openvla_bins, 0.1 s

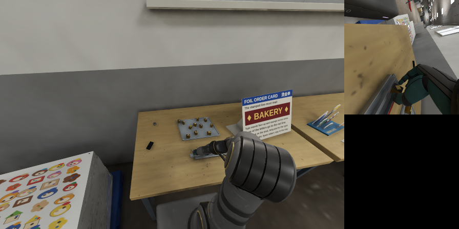R 152 220 660, -4 37 93, -100 5 -6, 15, tips 13 20 105, 13 58 105, 5 36 62. Base. Camera 625, 0 -78 -63

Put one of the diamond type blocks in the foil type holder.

128 128 128 128 128 128 47 128 128 128 128 128 128 128 128 128 128 128 128
